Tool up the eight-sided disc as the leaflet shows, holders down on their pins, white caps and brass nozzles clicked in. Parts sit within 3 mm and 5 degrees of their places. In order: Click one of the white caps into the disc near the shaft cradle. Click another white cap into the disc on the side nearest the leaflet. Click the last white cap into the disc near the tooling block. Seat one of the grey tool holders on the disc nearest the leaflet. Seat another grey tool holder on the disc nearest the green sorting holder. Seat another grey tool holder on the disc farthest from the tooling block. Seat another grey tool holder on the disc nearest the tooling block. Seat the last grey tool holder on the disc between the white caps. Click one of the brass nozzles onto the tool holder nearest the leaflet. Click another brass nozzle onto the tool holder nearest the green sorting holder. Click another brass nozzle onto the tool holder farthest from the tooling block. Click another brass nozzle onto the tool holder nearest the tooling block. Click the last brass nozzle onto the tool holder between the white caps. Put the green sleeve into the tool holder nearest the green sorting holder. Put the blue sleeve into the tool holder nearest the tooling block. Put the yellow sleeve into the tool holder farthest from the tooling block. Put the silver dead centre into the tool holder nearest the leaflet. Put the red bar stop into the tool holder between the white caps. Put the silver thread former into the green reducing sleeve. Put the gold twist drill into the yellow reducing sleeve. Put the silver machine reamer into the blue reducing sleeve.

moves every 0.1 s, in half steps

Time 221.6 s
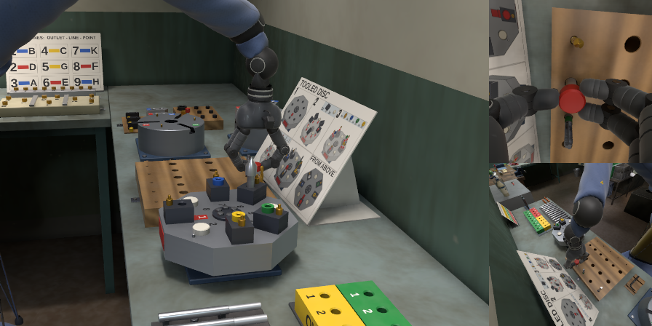C519 R512613572498600500403498475020t500477658i515519660m485519660e438484501

R496418496t500508497m500493497
R490410487t500509496i500493497m500492496
R481410468
R473416448
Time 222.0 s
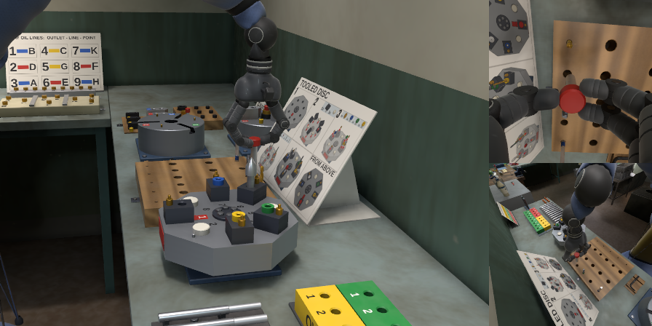C519 R510596569499600500403499475019t500478658i515519660m485519660e430476498

R467428430
R460442420
R456456415
R455466411
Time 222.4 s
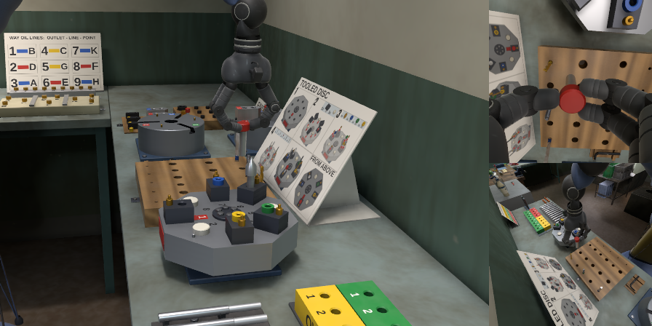C519 R502583553499600501403499475019t500478658i515519660m485519660e417473485

R455474408e439488450
R453478407e430474464
R452482408e430480464
R450488407
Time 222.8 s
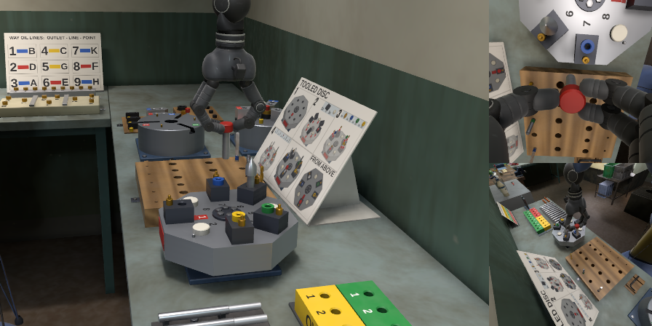C519 R493579533499600501403499475019t500478658i515519660m485519660e401469474

R453492404
R453496404
R452500405
R453506407
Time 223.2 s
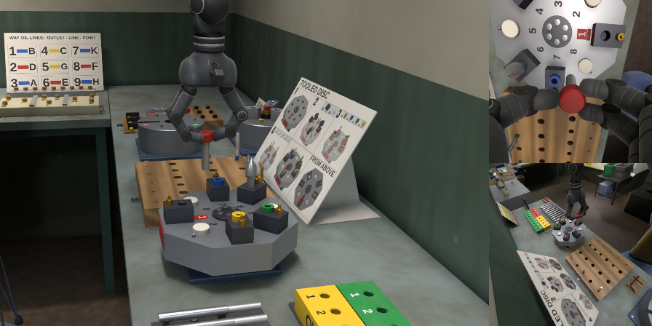C519 R483579512499600501403499475019t500478658i515519660m485519660e386471463

R455514411
R459520418
R471524443
R484524471
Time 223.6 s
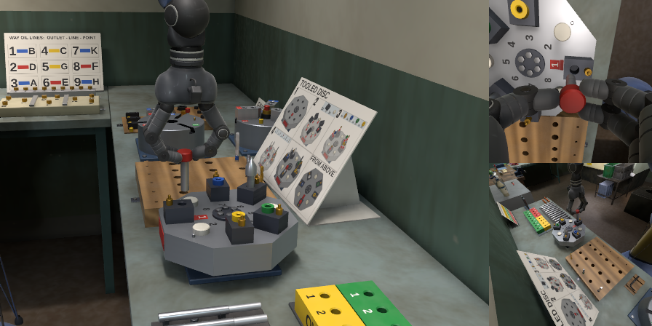C519 R475584495499600501403499475019t500478658i515519660m485519660e375473455

R493516493
R497504500
hold
hold
